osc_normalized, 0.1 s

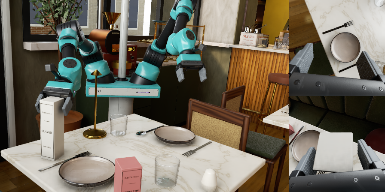R 972 -336 178, 80 -26 -55, -30 -95 0, 83. L 786 213 261, 58 9 -81, 15 -99 0, 94. Camera 1940 -211 482, -95 18 -25, 17 98 7

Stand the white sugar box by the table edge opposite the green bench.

[0.000, 0.000, 0.000, 0.000, 0.000, 0.000, -0.11, 0.000, 0.000, 0.000, 0.000, 0.000, 0.000, -1.00]
